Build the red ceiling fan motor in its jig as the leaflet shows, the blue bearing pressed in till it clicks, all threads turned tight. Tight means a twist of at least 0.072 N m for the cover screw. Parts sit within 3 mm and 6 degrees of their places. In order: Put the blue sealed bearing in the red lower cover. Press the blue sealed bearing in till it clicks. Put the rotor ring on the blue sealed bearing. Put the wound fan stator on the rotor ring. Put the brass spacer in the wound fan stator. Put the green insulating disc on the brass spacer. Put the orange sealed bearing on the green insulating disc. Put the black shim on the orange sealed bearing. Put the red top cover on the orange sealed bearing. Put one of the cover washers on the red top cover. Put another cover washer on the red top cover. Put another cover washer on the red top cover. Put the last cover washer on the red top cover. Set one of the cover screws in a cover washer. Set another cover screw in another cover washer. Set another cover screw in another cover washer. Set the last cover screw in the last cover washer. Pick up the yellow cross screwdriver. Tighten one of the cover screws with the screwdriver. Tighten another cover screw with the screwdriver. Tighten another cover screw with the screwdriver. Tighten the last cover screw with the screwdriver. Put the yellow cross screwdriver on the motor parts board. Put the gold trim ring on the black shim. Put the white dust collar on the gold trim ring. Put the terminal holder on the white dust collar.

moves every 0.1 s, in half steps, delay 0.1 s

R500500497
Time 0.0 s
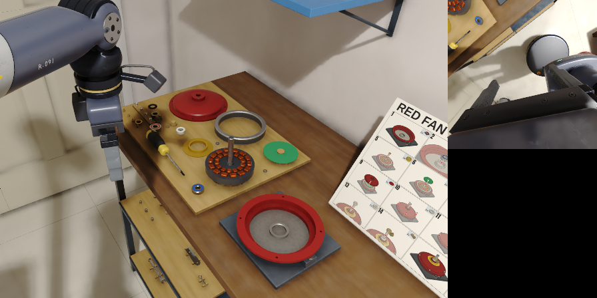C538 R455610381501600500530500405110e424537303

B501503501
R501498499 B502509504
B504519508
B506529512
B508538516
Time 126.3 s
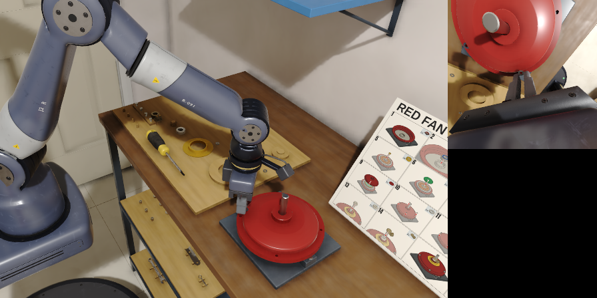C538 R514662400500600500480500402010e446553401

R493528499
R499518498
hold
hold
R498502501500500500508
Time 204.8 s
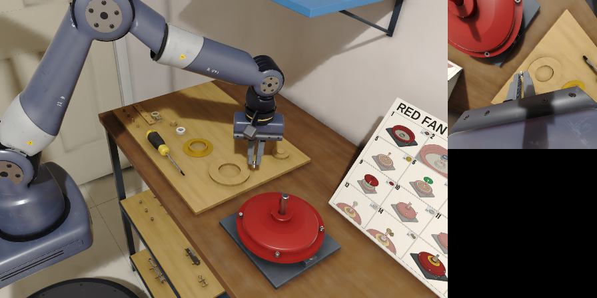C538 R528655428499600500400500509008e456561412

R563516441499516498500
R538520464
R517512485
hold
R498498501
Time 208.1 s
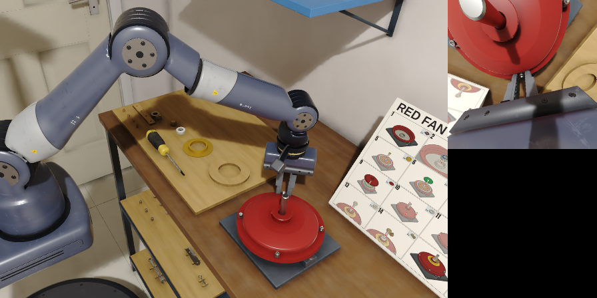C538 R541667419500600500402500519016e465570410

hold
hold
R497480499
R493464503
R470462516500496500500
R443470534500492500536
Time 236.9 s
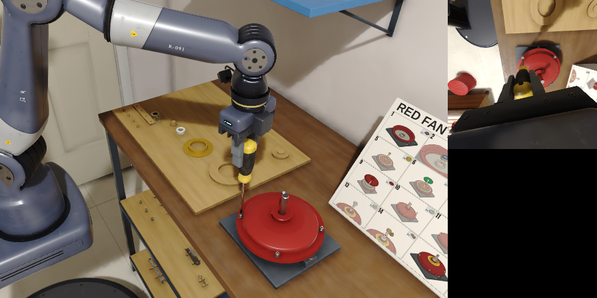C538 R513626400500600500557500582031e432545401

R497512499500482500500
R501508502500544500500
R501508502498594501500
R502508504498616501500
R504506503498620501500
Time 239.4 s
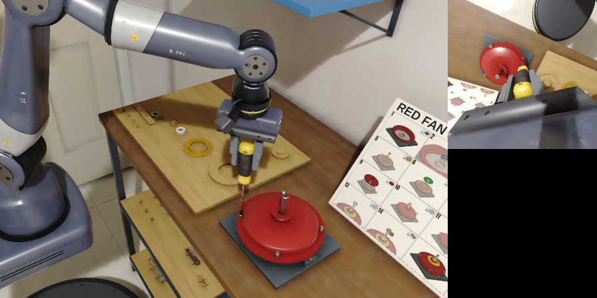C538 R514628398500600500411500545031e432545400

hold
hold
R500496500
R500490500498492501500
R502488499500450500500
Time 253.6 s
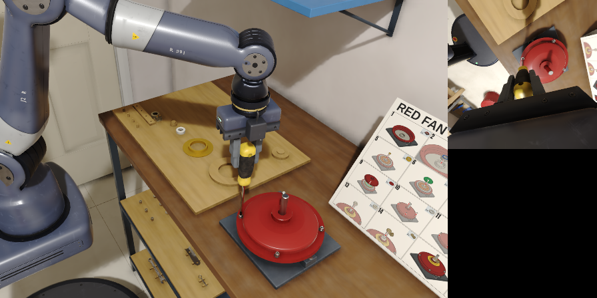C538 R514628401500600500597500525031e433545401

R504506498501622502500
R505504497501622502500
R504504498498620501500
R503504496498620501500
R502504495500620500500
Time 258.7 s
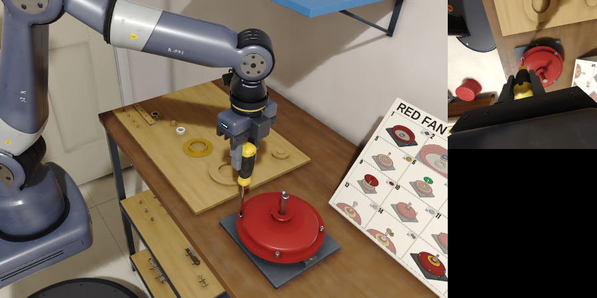C538 R513628400500600500581500559031e432545401

R504506500501614502500
R504506500501614502500
R502506499498616501500
R502506499500616500500
R503504496500614500500
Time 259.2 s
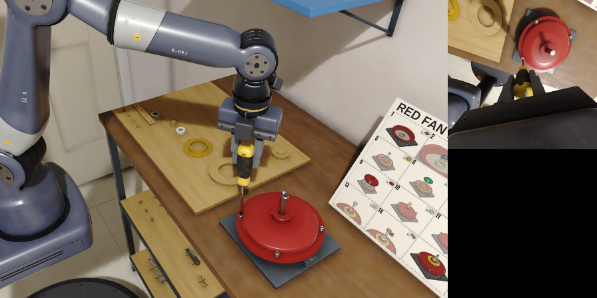C538 R514628401500600500591500458031e433545401

R503504496501614502500
R503504496500614500500
R500504496498616501500
R500504496500614500500
R499504494500616500500
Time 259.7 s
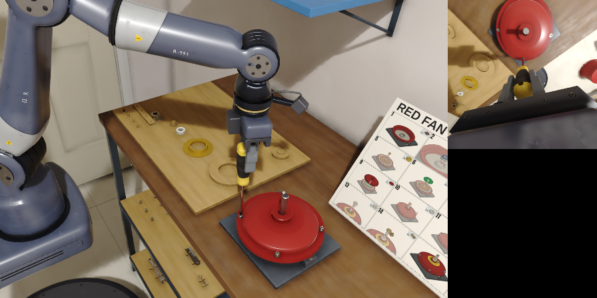C538 R515628400500600500498500400031e434546401

R499504494500616500500
R497504495498614501500
R498504496498608501500
R498504496498570501500
hold
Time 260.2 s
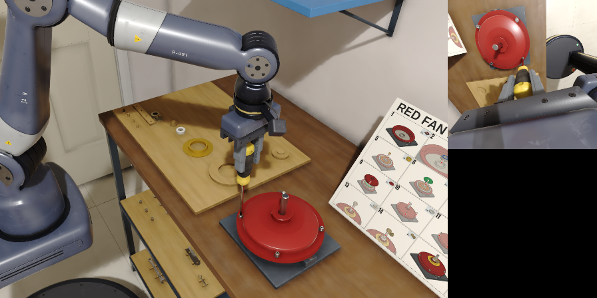C538 R515628399500600500422500437031e434546401

R499504498500508500500
hold
hold
R499490498500498500500
R500476496499486498500
R506466488499458498500
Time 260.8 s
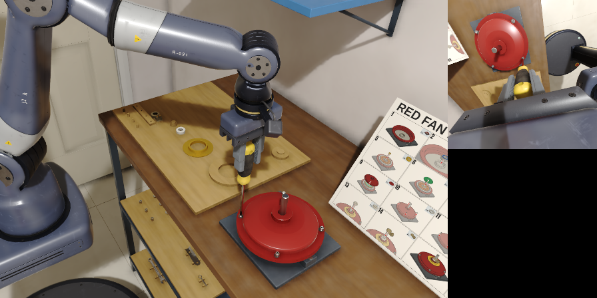C538 R515627398500600501420500439031e434546400

R511468481500428500500
R512478479500414500500
R511484477500410500500
R512488479500406500500
R511492481499406498500
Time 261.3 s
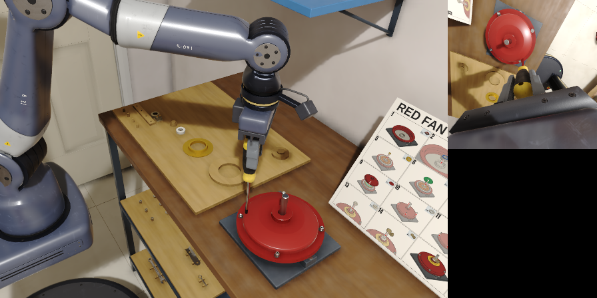C538 R518620393500600500489500401031e436547399

R509496482499406498500
R509496482500408500500
R507496483500408500500
R507496483499406498500
R508496485499406498500
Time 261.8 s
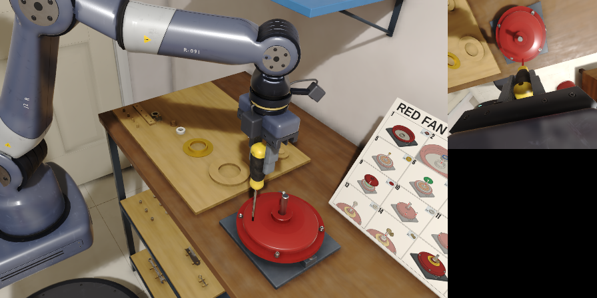C538 R521620388500600500569500428031e438548397

R508498485500406500500
R508500485500406500500
R507500483500406500500
R509500482500408500500
R511498481501408497500
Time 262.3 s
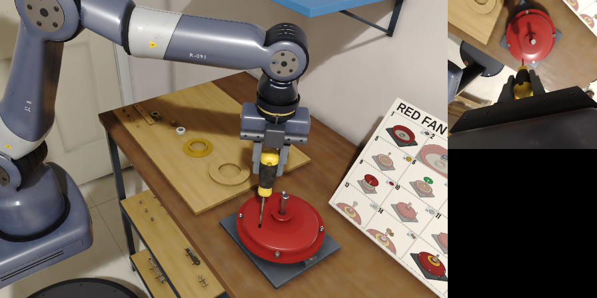C538 R524620384500600500600501508031e441550395

R510500480501408497500
R511502477500408500500
R516506473500410500500
R517510470499416498500
R512514474499440498500
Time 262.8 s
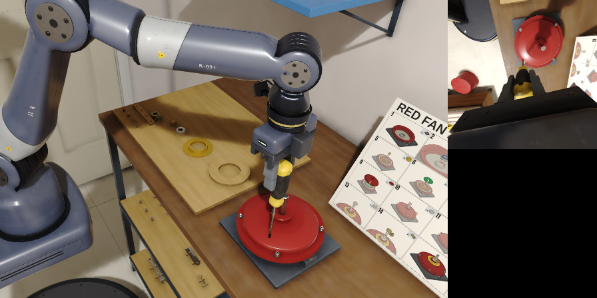C538 R528621377500600500560500580031e445552392

R507514483500466500500
R505510491500484500500
hold
hold
hold
hold
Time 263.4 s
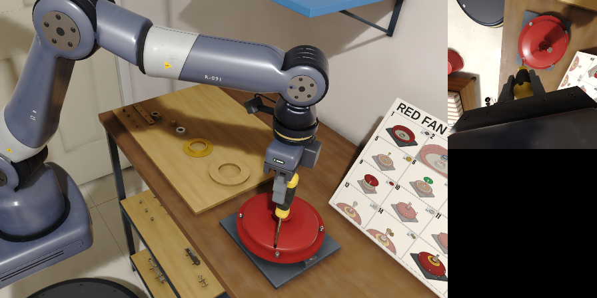C538 R529624374500600500546500589031e447554391

hold
R496496502
hold
R498498501
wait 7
R505506497
R511516495
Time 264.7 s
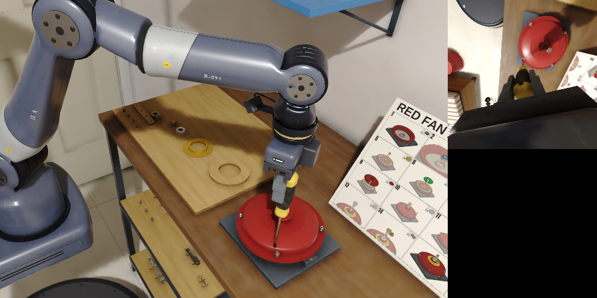C538 R529624375500600500547500589031e447554391

R508520494
R501516497
R498508501
hold
R498504501
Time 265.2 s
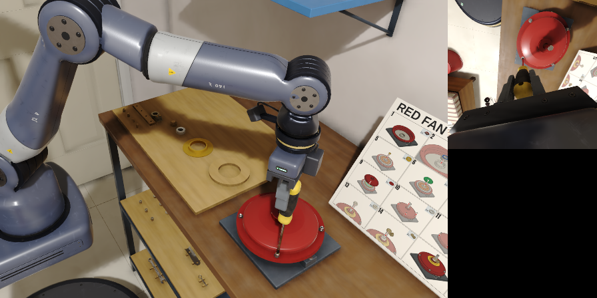C538 R531627374500600500547500589031e449555391

hold
R498504501500508500500
R500504500500548500500
R501504502501594502500
R504504503501616502500
R502504504500620500500
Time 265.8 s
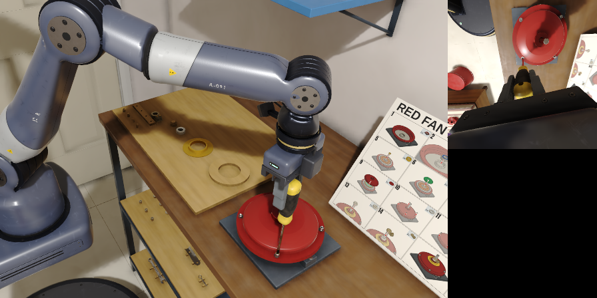C538 R531627374500600500575500567031e449556391

R503504501500620500500
R503504501500618500500
R504504498501622502500
R504502498501622502500
R501502497500620500500
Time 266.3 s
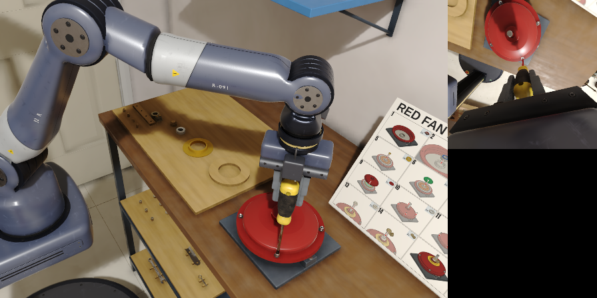C538 R532627374500600500593500462031e450556391

R501502497498620501500
R501502497500620500500
R500502496501622502500
R500502496500620500500
R498502496500620500500
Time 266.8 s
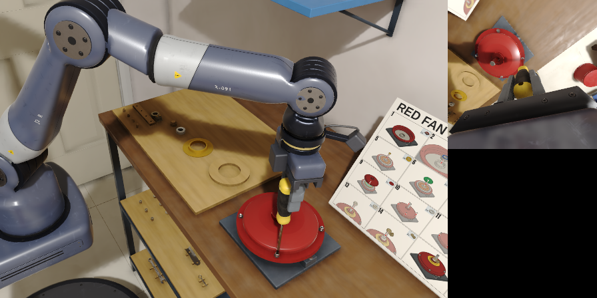C538 R533627373500600500506500400031e451557390

R496502497500620500500
R496502497500620500500
R496502497501620502500
R495502498501620502500
R495500498500620500500
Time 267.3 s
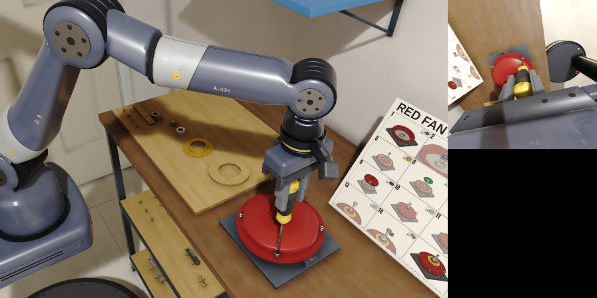C538 R532627372500600500407500463031e450557390

R494500501498618501500
R494500501498618501500
R495500503500612500500
R496500500500570500500
hold
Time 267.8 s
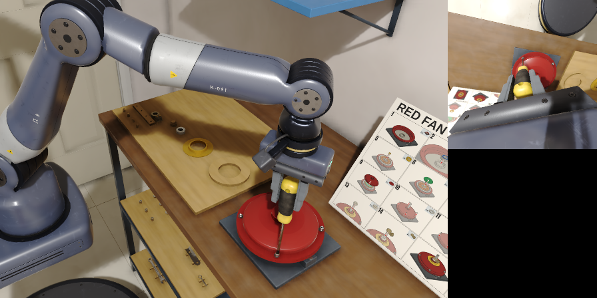C538 R531627372500600500421500562031e449556390

hold
R500500500500500500500
hold
hold
R498494501
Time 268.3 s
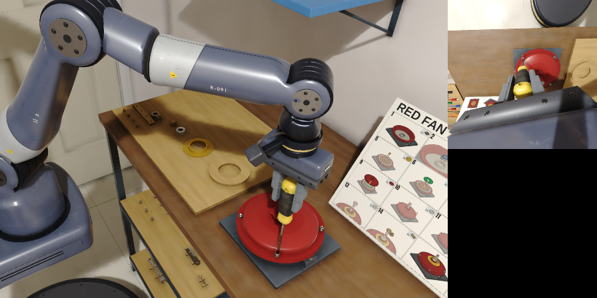C538 R531627372500600500424500565031e450556390

R498488501500492500500
R500488500500450500500
R502494499499406498500
R502498499499386498500
R502498499500382500500
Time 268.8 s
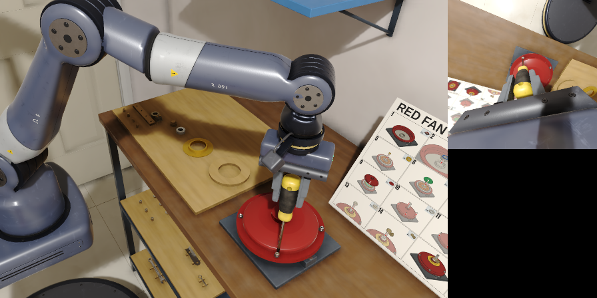C538 R532626372500600500403500523031e450556390

R503498501500382500500
R504500503502382499500
R502498504502380499500
R501498502500380500500
R499498503499382498500
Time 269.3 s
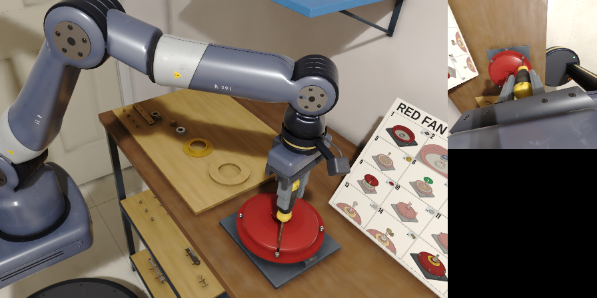C538 R533626373500600500437500423031e451557390

R498498505499380498500
R498498505500382500500
R497498504500382500500
R496498502500380500500
R495498503501380497500
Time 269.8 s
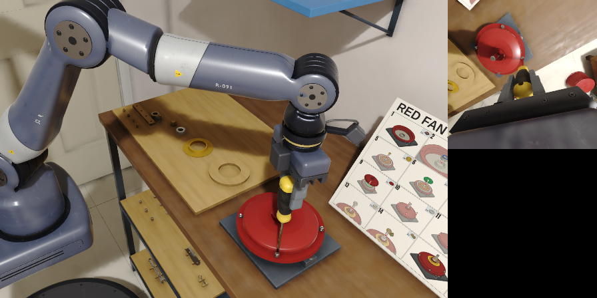C538 R533626374500600500553500415031e451557390

R495498503502382499500
R495498503500382500500
R496500502499380498500
R496498500499382498500
R495498498499382498500
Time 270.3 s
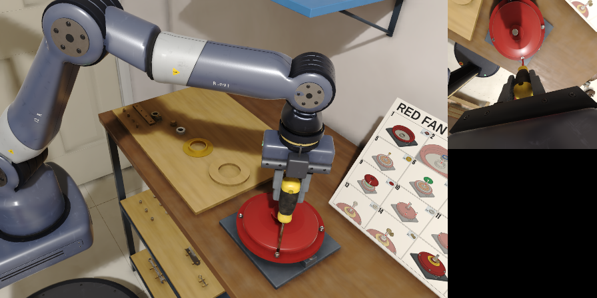C538 R532626374500600500600500499031e450556391

R495498498500380500500
R495500498500382500500
R496502497502388499500
R496506497502430499500
R497510499499482498500
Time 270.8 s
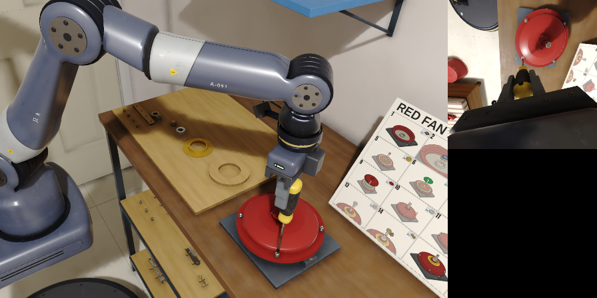C538 R531627374500600500551500586031e449556391

R498508501500546500500
R499504503500594500500
R502504504501616502500
R504504503499620503500
R504504503499620503500
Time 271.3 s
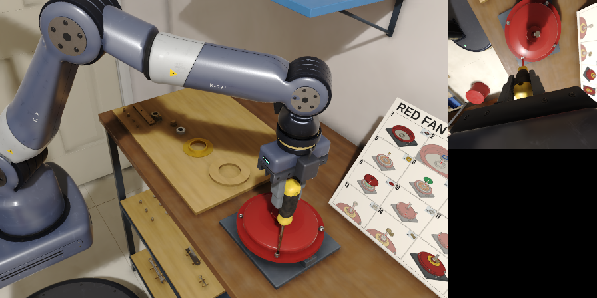C538 R531627374500600500592500539031e449556391

R503504501500620500500
R502504499500622500500
R501504497500622500500
R501504497500622500500
R501504497501622502500
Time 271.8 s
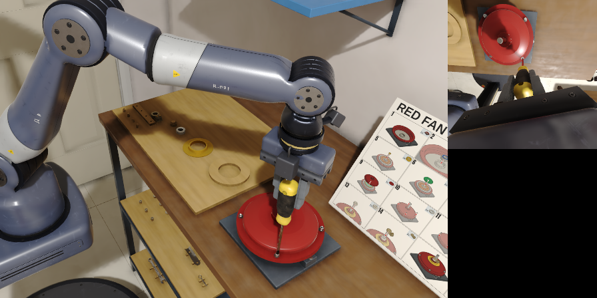C538 R532628374500600500567500426031e450556391

R503504496501622502500
R500504496501620502500
R498504496500622500500
R498504496500622500500
R498504496499622503500
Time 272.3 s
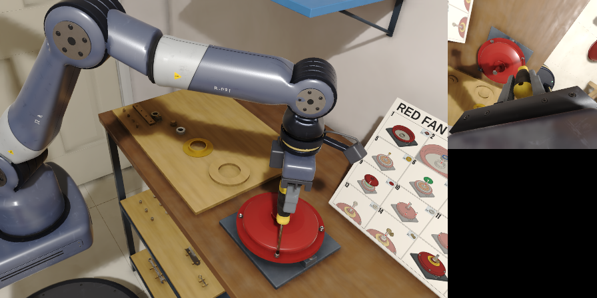C538 R533628373500600500473500404031e451557390

R496504497501622502500
R495504498500620500500
R495504498500620500500
R495504498501620502500
R496504500501622502500
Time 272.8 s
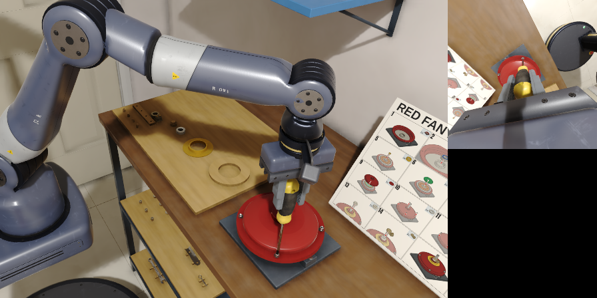C538 R532628372500600500402500483031e450556390

R495504503498622501500
R495504503498614501500
R496504502500572500500
hold
hold
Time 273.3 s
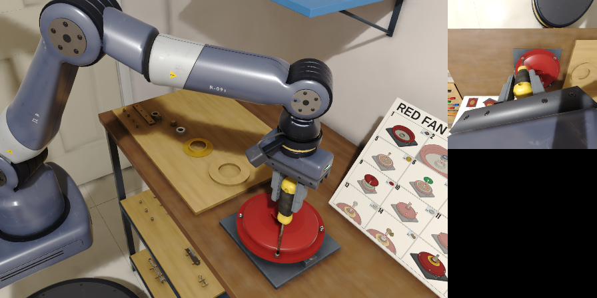C538 R531628372500600500424500564031e449556390

R498502501500502500500
hold
hold
R498494501
R500488500500492500500
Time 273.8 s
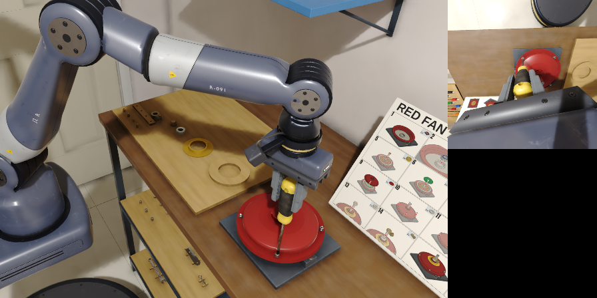C538 R531628372500600500424500565031e449556390

R500488500500450500500
R502494499500406500500
R502498499500386500500
R502500499500382500500
R503500501500382500500
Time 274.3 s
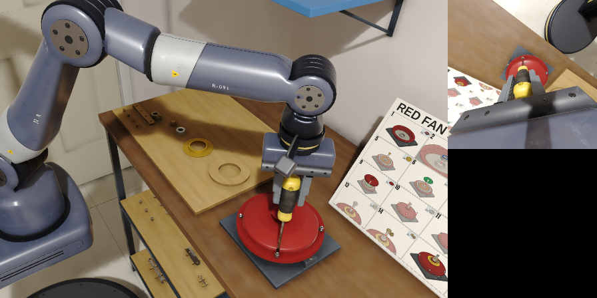C538 R532626372500600500400500501031e450556390

R504498503502382499500
R502498504501380497500
R499498503499380498500
R499498503500378500500
R500498504500380500500
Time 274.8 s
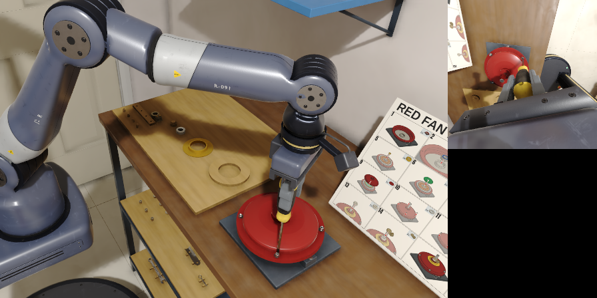C538 R533626373500600500466500406031e451557390

R497498504500380500500
R495498504499380498500
R497498504502382499500
R497498504502382499500
R496498502500380500500
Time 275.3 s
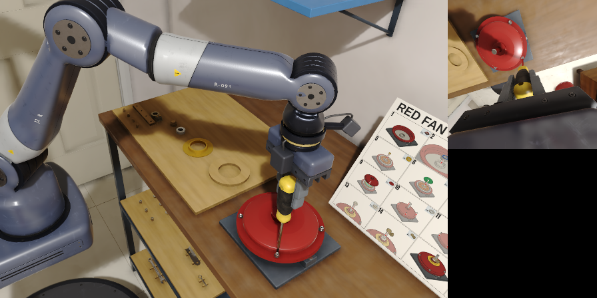C538 R533626374500600500570500428031e450557390

R494498501499380498500
R494498501499382498500
R494498501499380498500
R496498500500382500500
R495498498500380500500
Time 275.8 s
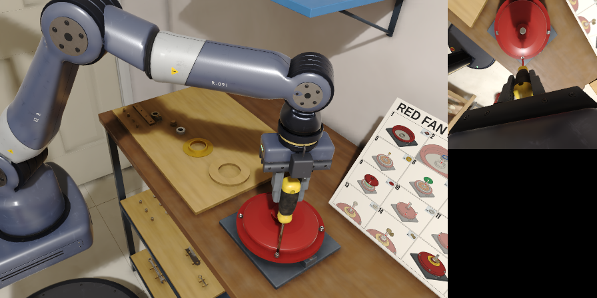C538 R532626374500600500598500522031e449556391

R496500495502382499500
R496502497502388499500
R497508499499430498500
R498512501499482498500
R498508501500546500500
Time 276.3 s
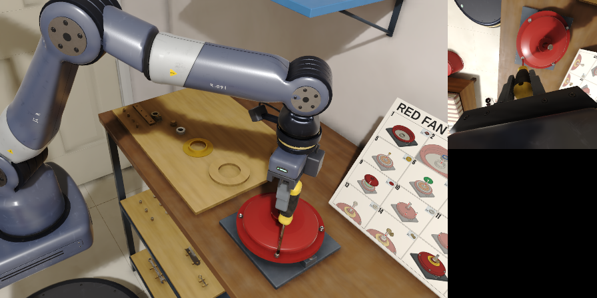C538 R531627374500600500547500588031e449555391

R501506502501596502500
R502506504501618502500
R502504504500622500500
R501504502500620500500
R503504501501622502500
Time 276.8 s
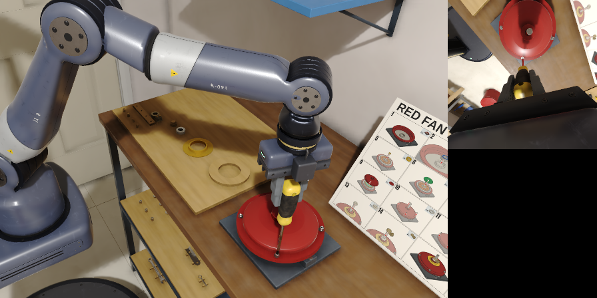C538 R532628374500600500599500517031e449556391

R504504498501622502500
R502504499501622502500
R501504497500622500500
R501504497500620500500
R501504497501620502500
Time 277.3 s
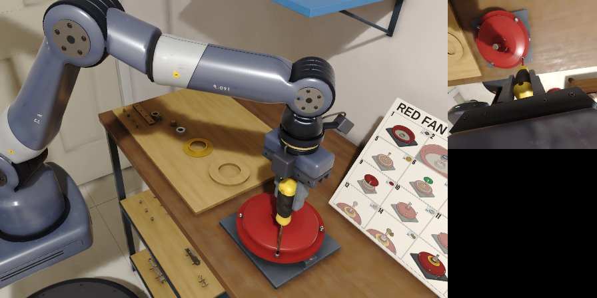C538 R532628374500600500558500419031e450556390

R500504496501622502500
R498504496500622500500
R498504496500622500500
R498504496501622502500
R496504497501622502500
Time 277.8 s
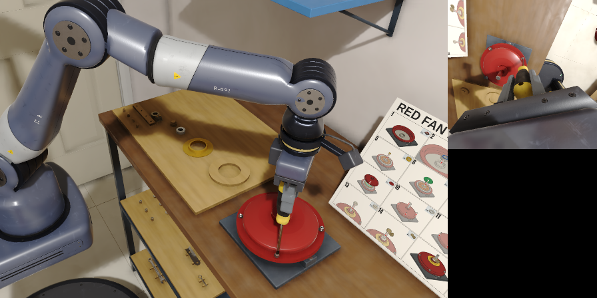C538 R533628373500600500452500412031e451557390

R495504498500622500500
R495504498498622501500
R496504500501620502500
R496504500501622502500
R494504501500622500500
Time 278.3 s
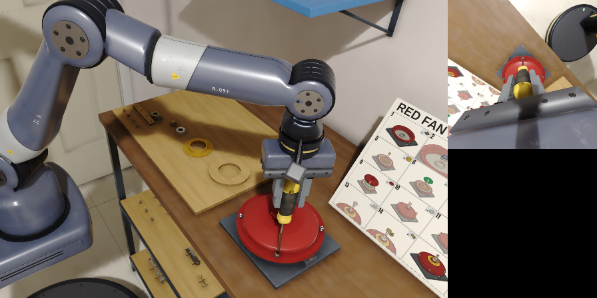C538 R532628372500600500400500506031e450556390

R495504503500612500500
R496504502500570500500
R498504501501526502500
R498504501500506500500
hold
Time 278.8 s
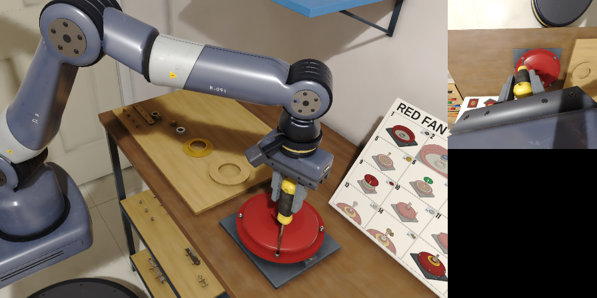C538 R531628372500600500424500565031e449556390

hold
R500494500
R500488500501492502500
R500488500500450500500
R502494499499406498500
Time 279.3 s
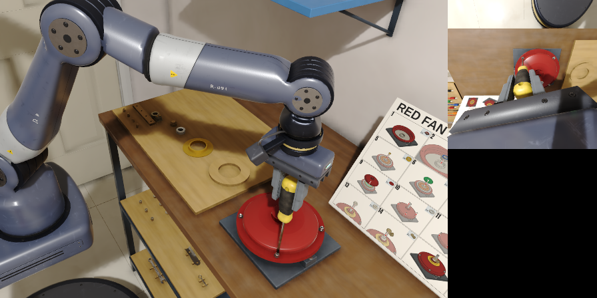C538 R531626372500600500419500559031e449556390

R502498499499386498500
R503498501500382500500
R503498501500380500500
R501500502500382500500
R501498502500382500500
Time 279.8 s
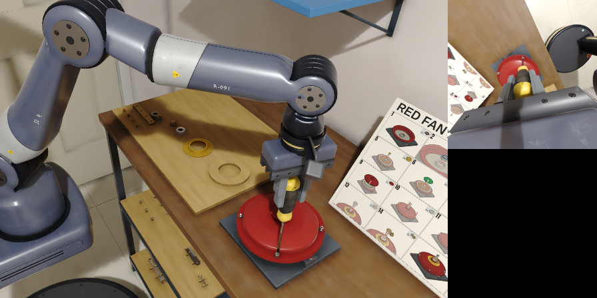C538 R532626372500600500415500448031e450557390

R502498504500380500500
R500498504502380499500
R497498504502380499500
R497498504499380498500
R497498504499382498500
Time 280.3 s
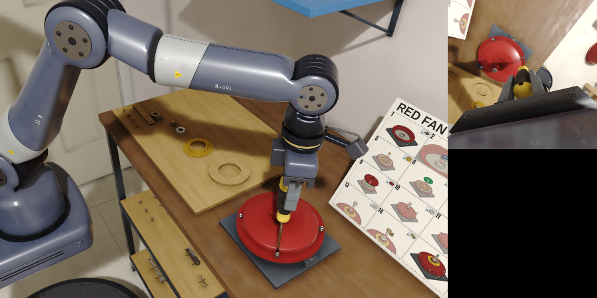C538 R533626373500600500511500401031e451557390

R497498504500382500500
R496498502500382500500
R496498502500380500500
R495498503501380497500
R494498501501380497500
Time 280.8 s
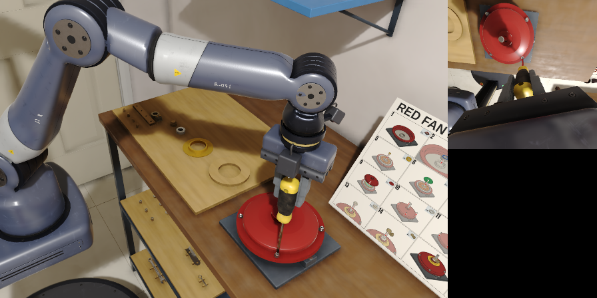C538 R532626374500600500590500456031e450556391

R493498499500380500500
R495500498500382500500
R496500500499382498500
R495500498499380498500
R496500497500388500500
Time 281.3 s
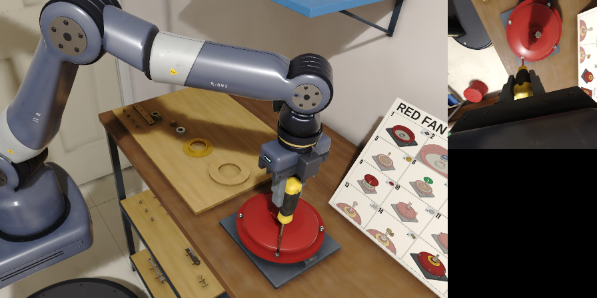C538 R531626374500600500579500561031e449555391

R496506497500430500500
R498512501502484499500
R499508503500546500500
R501506502501594502500
R501506502501616502500
